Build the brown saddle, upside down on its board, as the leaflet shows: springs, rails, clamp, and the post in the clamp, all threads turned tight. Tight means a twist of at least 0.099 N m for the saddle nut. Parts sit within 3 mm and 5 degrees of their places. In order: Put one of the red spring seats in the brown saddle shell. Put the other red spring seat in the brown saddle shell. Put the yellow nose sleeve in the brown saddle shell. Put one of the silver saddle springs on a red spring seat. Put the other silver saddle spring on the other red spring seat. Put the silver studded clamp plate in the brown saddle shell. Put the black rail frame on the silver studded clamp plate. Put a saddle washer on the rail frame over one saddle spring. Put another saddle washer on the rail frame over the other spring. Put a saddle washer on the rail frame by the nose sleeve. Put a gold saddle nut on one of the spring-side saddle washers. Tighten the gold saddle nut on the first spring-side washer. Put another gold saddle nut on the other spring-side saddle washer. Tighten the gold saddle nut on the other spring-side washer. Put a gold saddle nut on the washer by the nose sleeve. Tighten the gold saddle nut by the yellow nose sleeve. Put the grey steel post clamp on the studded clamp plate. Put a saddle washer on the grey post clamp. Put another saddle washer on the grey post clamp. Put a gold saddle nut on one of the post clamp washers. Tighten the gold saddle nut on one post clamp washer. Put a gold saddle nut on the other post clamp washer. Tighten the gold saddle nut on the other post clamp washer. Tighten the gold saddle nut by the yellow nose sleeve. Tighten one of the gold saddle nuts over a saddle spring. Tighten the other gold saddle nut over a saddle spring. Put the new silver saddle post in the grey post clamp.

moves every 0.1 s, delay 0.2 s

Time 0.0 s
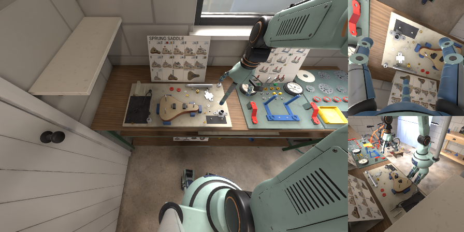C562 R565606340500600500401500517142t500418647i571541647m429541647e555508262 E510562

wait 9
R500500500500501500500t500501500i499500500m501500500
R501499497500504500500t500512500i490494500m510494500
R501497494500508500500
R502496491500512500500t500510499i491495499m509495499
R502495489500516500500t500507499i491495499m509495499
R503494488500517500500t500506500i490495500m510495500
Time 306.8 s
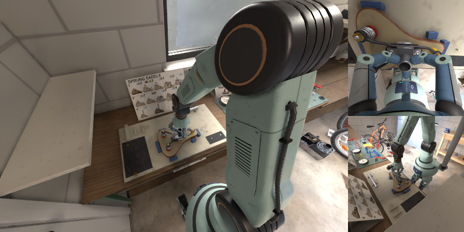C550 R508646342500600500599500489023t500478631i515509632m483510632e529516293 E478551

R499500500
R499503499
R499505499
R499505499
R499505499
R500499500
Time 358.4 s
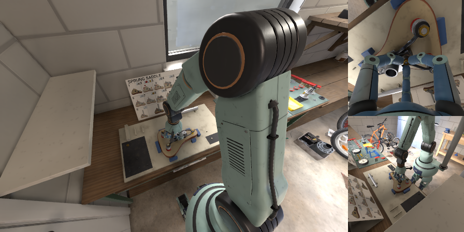C550 R498651338500600500415500552013t500486633i513507634m487509633e524518295 E478551

R500501500500520500500t500503497i496498496m504497496
R500501500500538500500t500504496i495497495m506497495
R500501500500540500500m505497495
R500501500500531500500t500503498i495498497m504497497
R500500500500518500500t500501499i498499499m501499499
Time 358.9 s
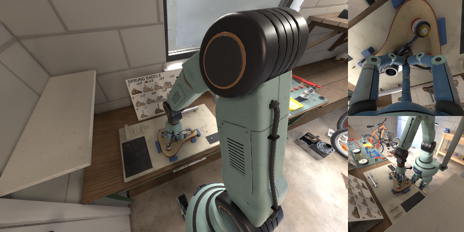C550 R498651338500600501422500563009t500488633i511506633m489507633e524518294 E478551

R500500500500503500500t500499500i501501500m499500500
R500501500500480500500t500497500i502502500m497501500
R500501500500462500500
R500500500500460500500i502501500
R500500500500469500500t500506500i495497500m505497500
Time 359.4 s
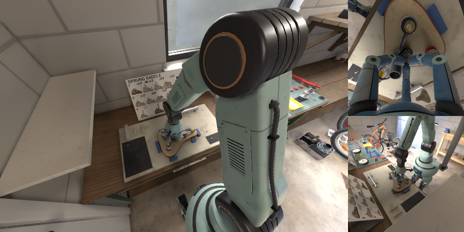C550 R498651338500600501435500576011t500487633i512506633m488507633e524518295 E478551

R500500500500483500500t500506499i495497499m505497499
R500500500500497500500t500506499i495497499
R500500500500519500500t500502498i497499497m503498497
R500501500500538500500t500504497i495497496m505496496
R500501500500541500500
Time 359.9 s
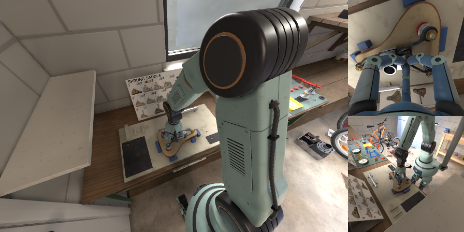C550 R498651338500600501408500539008t500489633i510506633m489507634e524518294 E478551

R500500500500532500500i494497496
R500500500500517500500t500504497m506496496
R500501501500506500500t500505496i493496495m507496495
hold
Rt500506496i491496494m508495494
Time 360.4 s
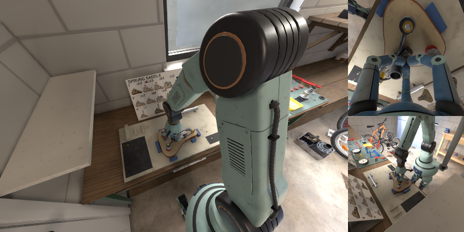C550 R498651338500600501444499583007t500490633i510506633m489507633e524518294 E478551

Rt500505497i493497496m507496496
R500500500t500502499i498499499m502499499
R500500500500496500500t500499500i501501500m499501500
R500500500500479500500t500497500i503502500m497502500
R500500500500462500500
R500500500500461500500t500497500i502501500m499500500
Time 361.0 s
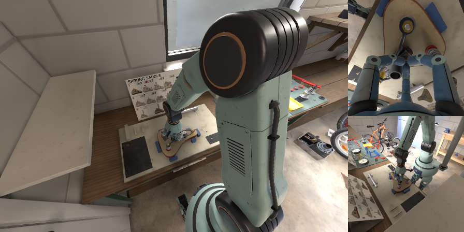C550 R498651338500600501439499579008t500489633i511506633m489507633e524518294 E478551

R500500500500469500500t500505500i495498500m504497500
R500500500500482500500i495498500
R500500500500497500500i495497500m505497500
R500501500500520500500t500502497i497498497m504498497
R500502500500538500500t500507494i491494492m509494492
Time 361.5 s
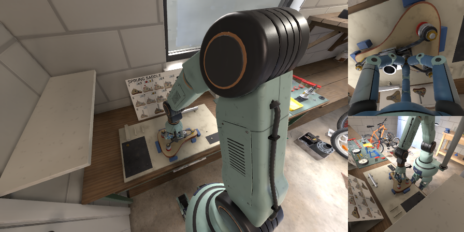C550 R498651338500600501408499538009t500489634i510507634m488507634e524518294 E478551

R500502500500540500500t500511491i486492487m514491487
R500501500500532500500t500510493i487493490m512492490
R500501500500519500500t500503498i495498497m504497497
R500501500499503500500t500499500i501501500m499500500
R500501500499480500500t500496500i503502500m497502500
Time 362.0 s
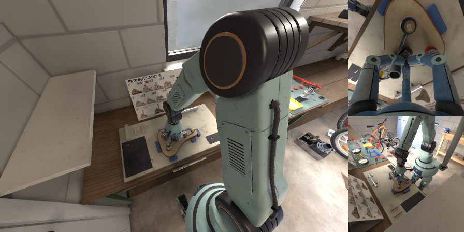C550 R498651338500600501442499582009t500488633i511506633m489507633e524518294 E478551

R500501500500463500500
R500500500500461500500
R500500500500468500500t500506499i495497499m505496499
R500500500500483500500t500506499i495497499m505496499
R500500500500498500500t500506499i495497499
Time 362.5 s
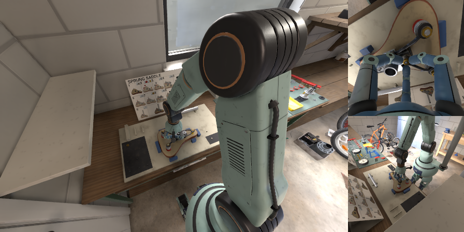C550 R498651338500600500411500547016t500485633i514508633m486509633e524518295 E478551

R500500500500520500500t500500499i499500500m501499499
R500501500500538500500t500503497i495498496m505497495
R500501500500540500500m505496496
R500500500500532500500t500502499i496498498m504498498
R500500500500518500500t500501500i499499500m501499500
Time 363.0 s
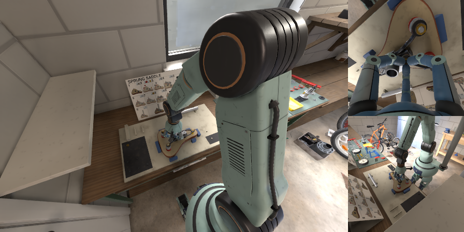C550 R498651338500600500422500563008t500489632i510505633m489507633e524518295 E478551

R500500500500503500500t500499500i501501500m499501500
R500501500500480500500t500497500i503502500m497502500
R500501500500462500500
R500500500500460500500m498501500
R500500500500469500500t500505500i495498500m504497500
